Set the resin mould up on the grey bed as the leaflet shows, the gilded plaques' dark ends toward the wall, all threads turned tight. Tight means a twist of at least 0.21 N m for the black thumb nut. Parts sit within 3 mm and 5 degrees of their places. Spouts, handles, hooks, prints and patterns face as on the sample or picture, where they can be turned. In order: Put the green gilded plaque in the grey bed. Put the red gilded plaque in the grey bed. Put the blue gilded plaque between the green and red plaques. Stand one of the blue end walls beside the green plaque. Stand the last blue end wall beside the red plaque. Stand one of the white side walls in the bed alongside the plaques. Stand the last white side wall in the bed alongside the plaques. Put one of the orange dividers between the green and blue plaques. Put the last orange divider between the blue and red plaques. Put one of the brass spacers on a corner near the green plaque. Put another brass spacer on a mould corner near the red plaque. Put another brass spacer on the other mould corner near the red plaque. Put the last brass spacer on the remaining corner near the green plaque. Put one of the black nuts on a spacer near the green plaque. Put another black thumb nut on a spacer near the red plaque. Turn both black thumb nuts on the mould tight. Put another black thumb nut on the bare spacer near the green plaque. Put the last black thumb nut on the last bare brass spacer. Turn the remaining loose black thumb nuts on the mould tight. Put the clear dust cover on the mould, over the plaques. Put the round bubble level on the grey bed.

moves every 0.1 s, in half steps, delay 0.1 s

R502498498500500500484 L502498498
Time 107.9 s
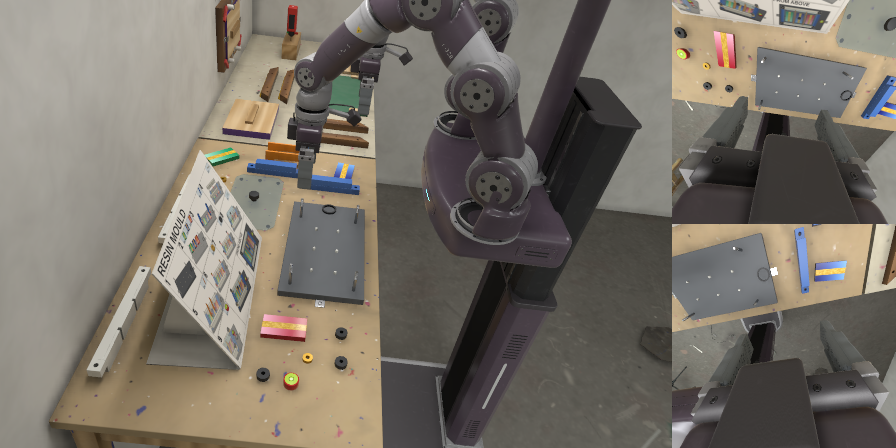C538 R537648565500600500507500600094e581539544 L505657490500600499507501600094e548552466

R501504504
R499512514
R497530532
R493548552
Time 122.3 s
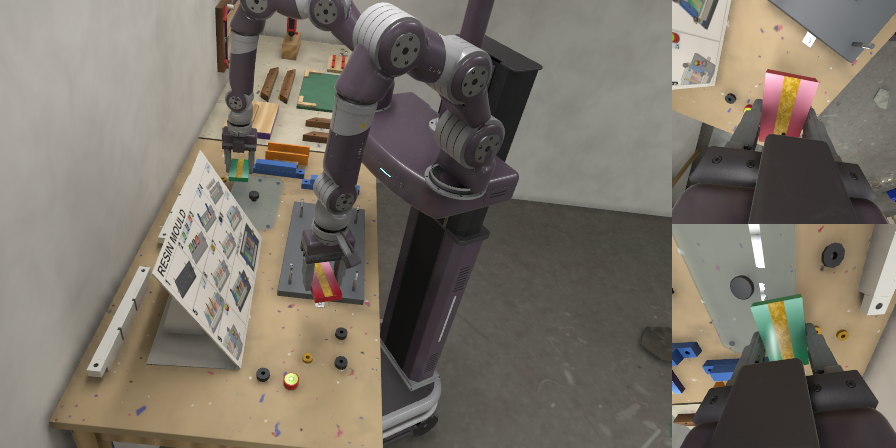C538 R458714572499600500400499491055e471587570 L517689441499600499597501526055e531564448

R572494395500458498500
R570496394498458500500
R572500393498460500500
R574502393498460500500
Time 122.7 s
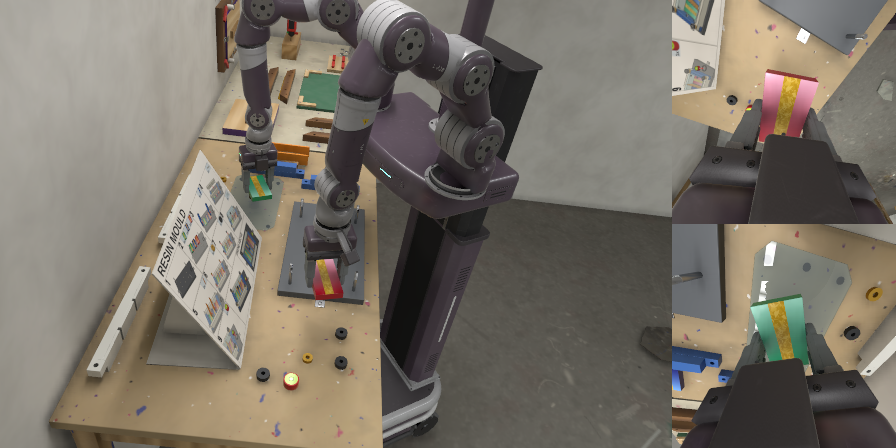C538 R473713550500600501408500460055e474585549 L518688441500600500598500521055e532563449

R576502396498458500500
R576502396496458499500
R576504396497458497500 L502498500
R576504396498458498500
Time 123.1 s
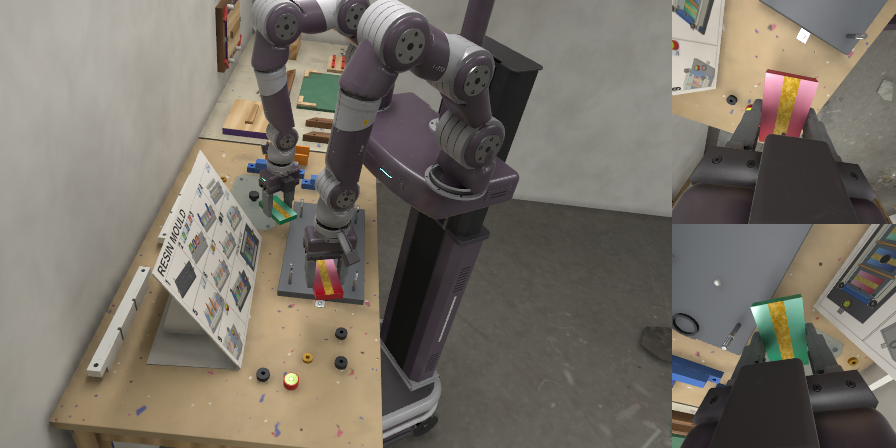C538 R489714527499600501425500434055e485586523 L518688441500600500598500521055e532563449

R576504396498456498500
R577506398498454498500
R577508400498452498500
R572510403498450500500
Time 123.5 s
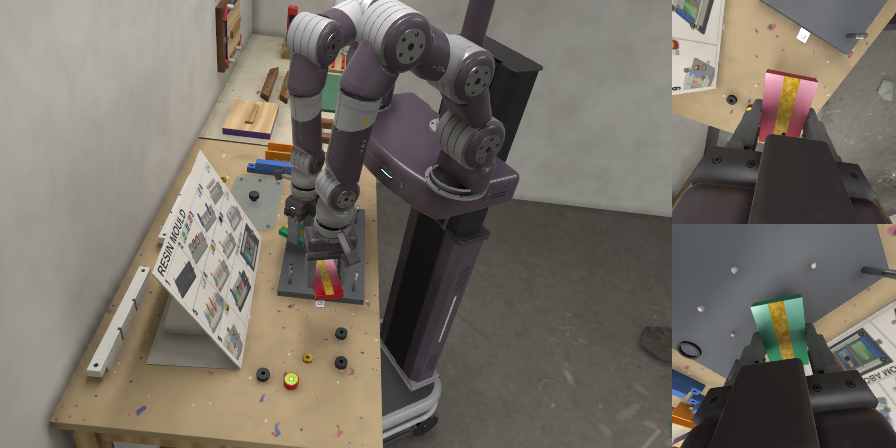C538 R506715505499600501451501413055e505587502 L518688441500600500598500521055e532563449

R564512413498448500500 L502498502
R544514440498454498500
R524516464498466498500
R510518484498480500500
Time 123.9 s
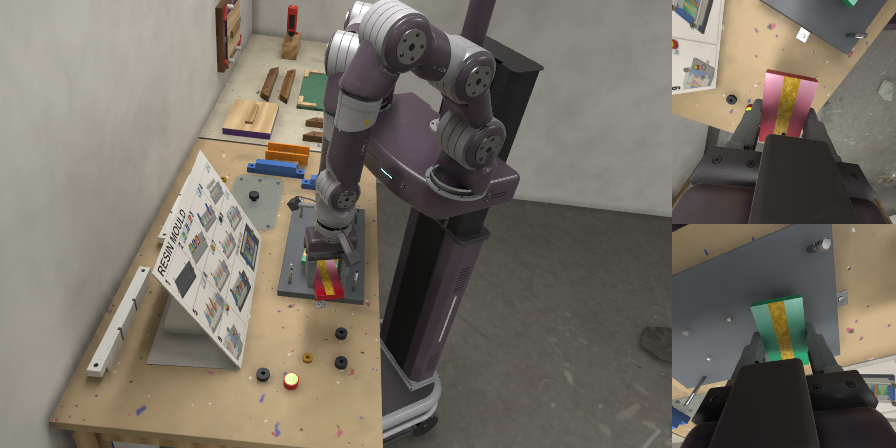C538 R519718488499600501486501401055e521590492 L519688441500600500598500521055e532563449

R503518497
R500512500
hold
hold
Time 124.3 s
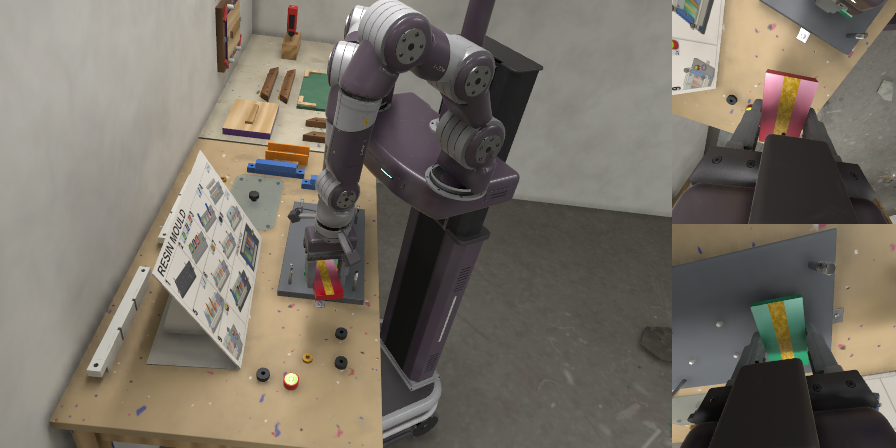C538 R520722485500600500494500400055e522594491 L518688441500600500598500521055e532563449

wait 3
R499498504
R499500506 L501496504
hold
hold
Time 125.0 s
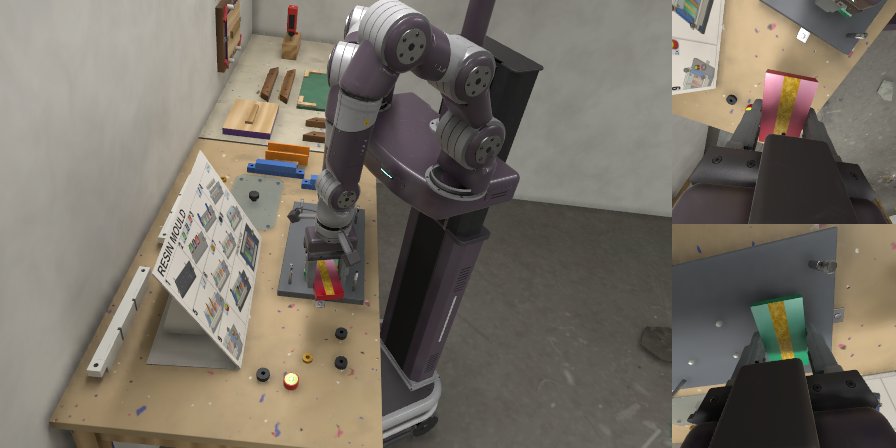C538 R520722485500600500494500400055e522594491 L519688441500600500598500521055e532563449

hold
R499498504
R498500508
R498504510
R498506508
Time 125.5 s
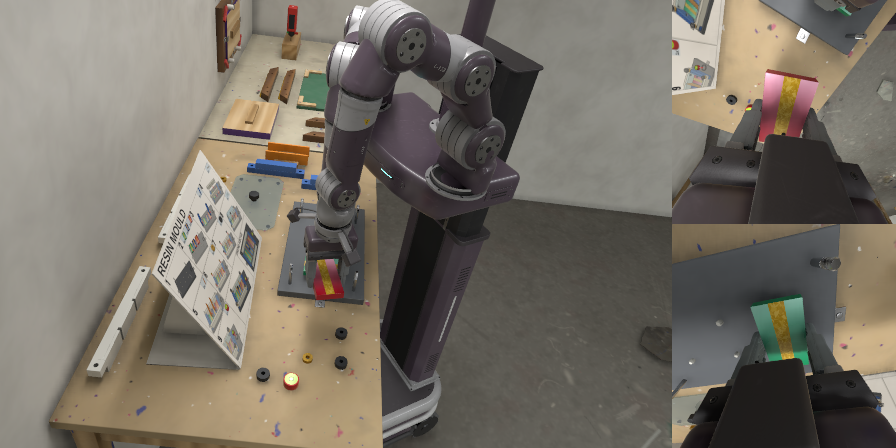C538 R520722486500600500494500400055e521594491 L519688441500600500598500521055e532563449

R499508506
R501510504
R502510502
R500498502
